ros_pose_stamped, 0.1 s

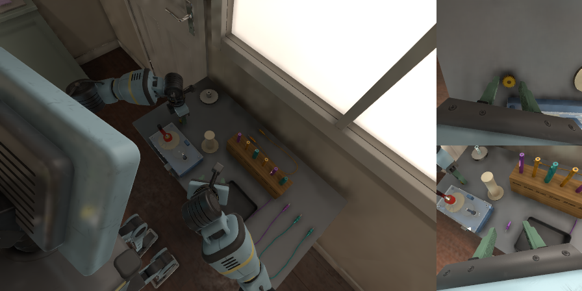R 475 -111 932, 49 33 -81, 57 -82 1, 56. L 611 221 809, -1 0 -100, -26 -96 0, 42. Base. Camera 345 -248 1574, 33 29 -90, 69 -73 2
right_pose: {position: {x: 0.4746, y: -0.1115, z: 0.9322}, orientation: {x: -0.909, y: -0.282, z: -0.294, w: 0.088}}
right_gripper: {position: 0.0556}
left_pose: {position: {x: 0.6109, y: 0.2209, z: 0.8094}, orientation: {x: -0.991, y: 0.132, z: 0.004, w: 0.000}}
left_gripper: {position: 0.0416}
base: {forward: 0.0000, left: 0.0000, turn_left: 0.000}

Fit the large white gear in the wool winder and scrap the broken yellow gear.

right_pose: {position: {x: 0.4744, y: -0.1115, z: 0.9322}, orientation: {x: -0.909, y: -0.283, z: -0.294, w: 0.088}}
left_pose: {position: {x: 0.6017, y: 0.2220, z: 0.8464}, orientation: {x: -0.990, y: 0.141, z: -0.027, w: -0.011}}
